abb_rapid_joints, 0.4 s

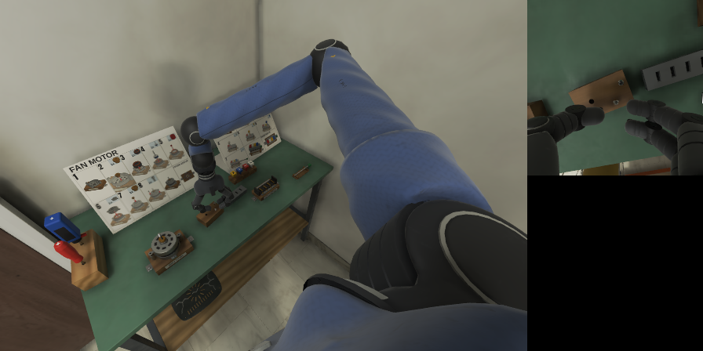R joints 98 43 -117 114 -68 -3 -100, 672 -232 64, -1 1 -100, -19 -98 -1, 28, tips 0 -26 159, 15 24 160, -15 25 160. Torso joints 757. Base. Camera 122 -58 757, 57 -45 -69, -62 -79 0
MoveAbsJ [97.9,42.6,-116.7,113.6,-67.9,-2.7,-99.9], vmax, fine, tool0;
g_MoveTo 28.0;
Set_thumb [0.0,-25.9,158.7];
Set_index [15.2,24.3,159.8];
Set_middle [-15.2,24.9,159.9];
Set_torso [756.9];
Set_base [0.0,0.0,0.0];

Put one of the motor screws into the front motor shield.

MoveAbsJ [96.8,42.5,-117.1,113.1,-67.2,-4.1,-100.3], vmax, fine, tool0;
g_MoveTo 18.7;
Set_thumb [0.0,-20.9,158.7];
Set_index [15.2,19.3,159.8];
Set_middle [-15.2,19.9,159.9];
